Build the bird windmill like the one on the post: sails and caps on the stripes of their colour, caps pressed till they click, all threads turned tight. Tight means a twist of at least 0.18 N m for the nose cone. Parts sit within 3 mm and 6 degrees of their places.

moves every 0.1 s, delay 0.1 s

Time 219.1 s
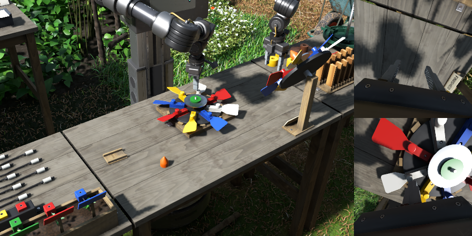C536 R516760660500600500474500403000e500670607 L606745682500600500560499420064e637647726

R464502492e490498488
R476505495e492503492
R488507497
R496510499
R499511500
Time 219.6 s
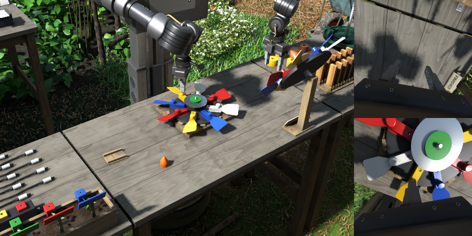C536 R503762657500600500474500403000e495669602 L606745682500600500560500420064e637647725

R500511500
R500513500
R500514500
hold
hold
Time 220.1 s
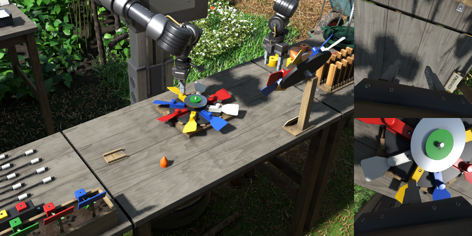C536 R503763657500600500474500403000e495671602 L606745682501600500560499420064e637647725

hold
hold
R500508500
R500502500
R498496498
R496492494
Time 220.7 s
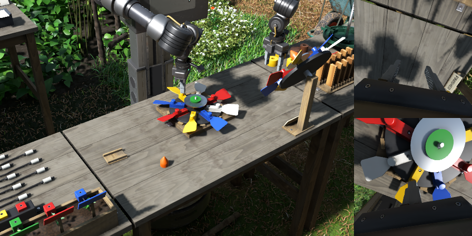C536 R503763657500600500474500403000e495671602 L606745682500600500560500420064e637647725

R489490483
R482493473
R479498468
R480503469
R486506478
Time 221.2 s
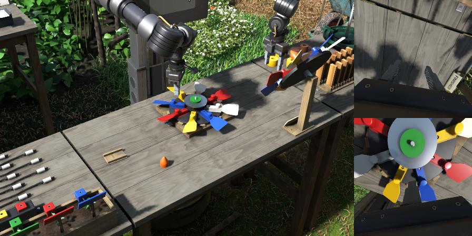C536 R495760645500600500474500403000e486667592 L606745682500600500560499420064e637647726

R493507490
R498509498
R500511500
R500511500
R500513500
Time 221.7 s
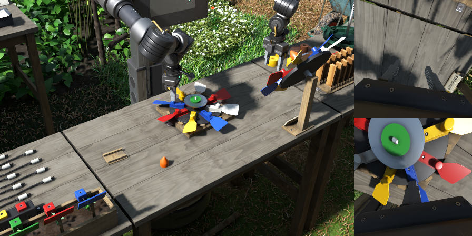C536 R492763641500600500474500403000e478669587 L606745682500600500560499420064e637647725

hold
R500514500
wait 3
R500508500
R500502499
R501496497
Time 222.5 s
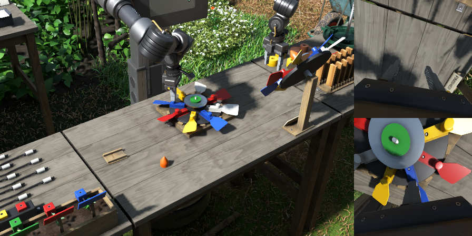C536 R492763641500600500474500403000e478670587 L606745682501600500560499420064e637647725

R502491492
R505490481e488483489
R506494470e479484485
R508498462
R508502463
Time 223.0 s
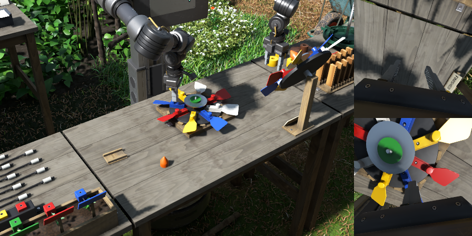C536 R494760634500600500474500403000e473664583 L606745682500600500560499420064e637647726

R505505474
R502508488
R500509498
R501510500
R500511501
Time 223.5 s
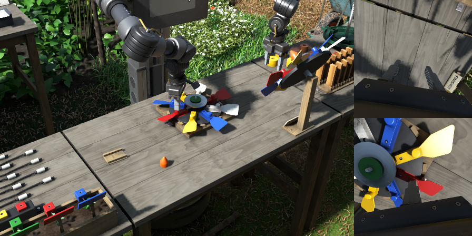C536 R496763623500600500474500403000e465664579 L606745682500600500560499420064e637647726

R500514500
hold
hold
hold
hold
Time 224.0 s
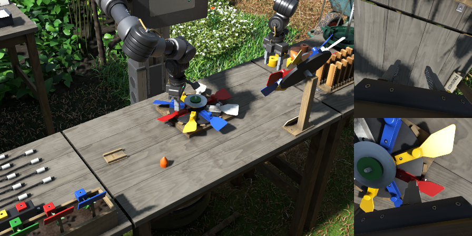C536 R496763623500600499474500403000e465665580 L606745682501600499560499420064e637647725

hold
R500508500
R500502500
R503496499
R507491496
R517490490
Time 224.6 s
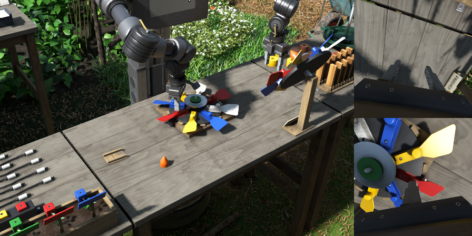C536 R497763622500600500474500403000e465664579 L606745682500600500560500420064e637647726

R526493483
R532498480
R531502480e512494505
R521506486e510499505
R510507493
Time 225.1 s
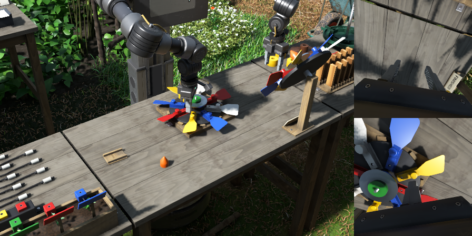C536 R510760614500600500474500403000e469660581 L606745682500600500560499420064e637647726

R502509499
R500510501
R499511501
R500513501
hold
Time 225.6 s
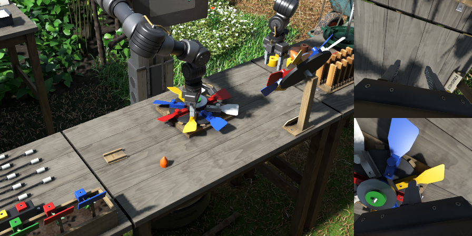C536 R512763613500600500474500403000e471662582 L606745682501600500560499420064e637647725

hold
hold
hold
hold
R499508501
R500502501
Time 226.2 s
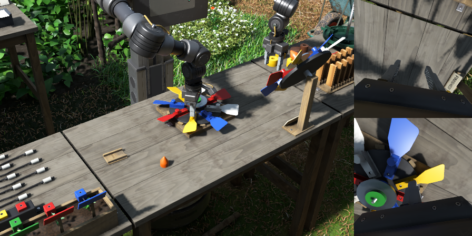C536 R512763613500600499474499403000e471662582 L606745682501600500560499420064e637647725

R502496501
R507491502
R519490505
R531493508
R538498509
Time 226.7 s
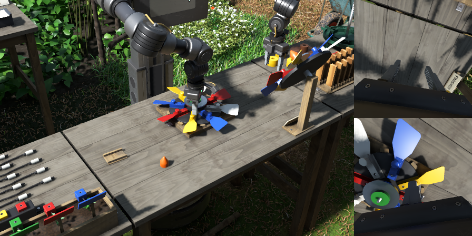C536 R516760613500600500474500403000e473660583 L606745682500600500560500420064e637647726

R537502508
R525506506
R511507502
R501509500
R499510500
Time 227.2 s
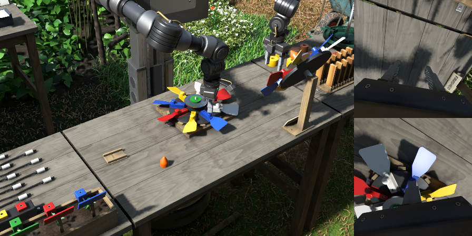C536 R531762617500600500474500403000e485662591 L606745682500600500560500420064e637647725

R500511500
R500513500
hold
hold
hold
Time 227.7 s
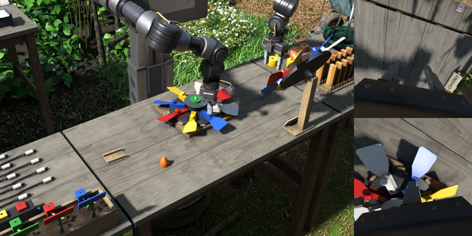C536 R531763617500600499474499403000e485663591 L606745683501600499560499420064e637647725

hold
hold
R500507500
R500502500
R501496502
R504491507
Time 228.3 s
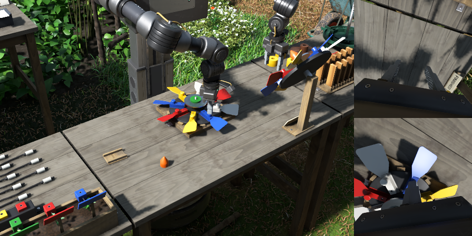C536 R531763617500600500474500403000e485663591 L606745682500600500560499420064e637647725

R511490518
R517493528
R520498533
R520502531
R514506521
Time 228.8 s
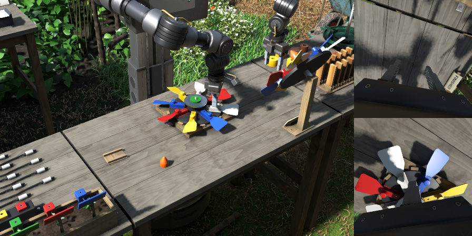C536 R537760627500600500474500403000e492662597 L606745682501600500560499420064e637647725

R506507510
R500509502
R499510500
R500511500
R500514500
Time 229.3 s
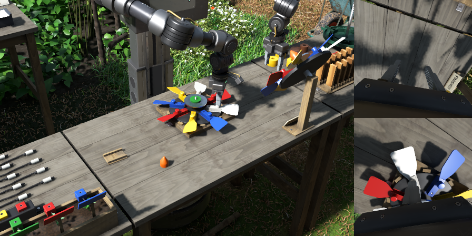C536 R541763632500600500474500403000e497665602 L606745682501600500560499420064e637647725

hold
hold
hold
hold
R500507500500500500540
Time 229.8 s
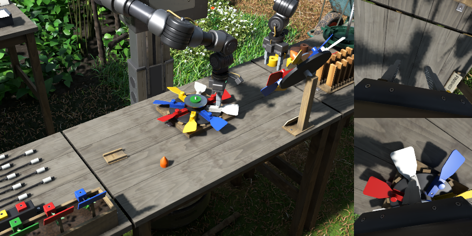C536 R541763632500600500474500403000e497666602 L606745682501600500560499420064e637647725

R500502500500500500540
R500499500501500500540e499495498
R500496500501500500540
R499492500500500500534
R498488499
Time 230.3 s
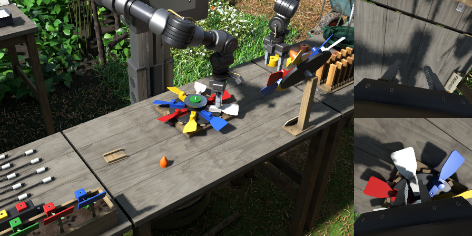C536 R541762632500600500474500403034e497664602 L606745682500600500560500420064e637647726

R495483494
R491480487
R484481477
R478486469
R472492461
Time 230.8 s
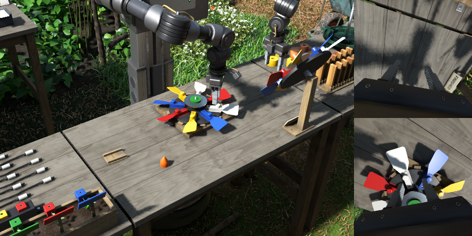C536 R536753626500600499474500403047e493658597 L606745682500600500560500420064e637647726

R468498456
R465502451
R464504451
R465505451
R465505452
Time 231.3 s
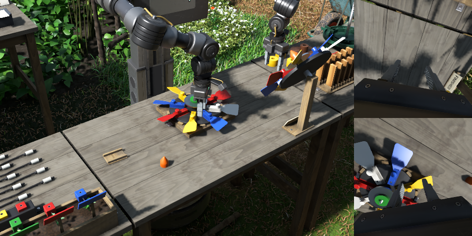C536 R519753602500600500474500403047e472654582 L606745682500600500560500420064e637647726

R465506451
R465506451e463497486
R465507451e464497489
R466506452e467499491
R466507452e470500493
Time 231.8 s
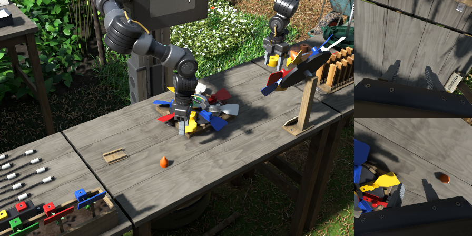C536 R501756576500600500474500403047e452653574 L606745682500600500560500420064e637648726

R467508454
R472509460
R476511467
R483513477
R489512485
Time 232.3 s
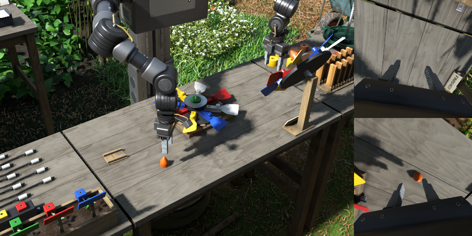C536 R486761556500600500474500403047e439655571 L606745682500600500560499420064e637647726

R496509493
R498506498
R500503500
R500501500
hold
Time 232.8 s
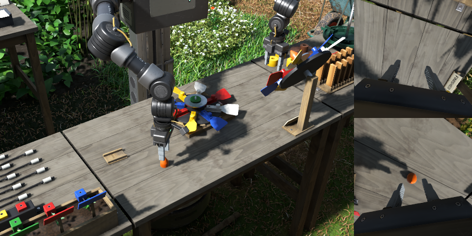C536 R484765553500600500474500403047e438658571 L606745682500600500560499420064e637647726

hold
R500501501
R500502501
R500504502
R500507502
R499510502
R499513502
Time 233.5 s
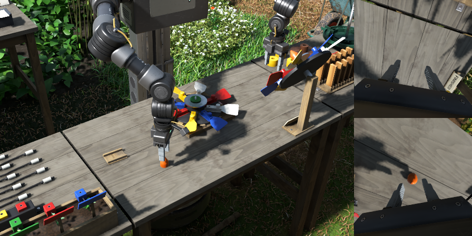C536 R484766553500600500474500403047e439659571 L606745682500600500560499420064e637647725

R500515501
R500517500
R500517500
R500515500
R500510500
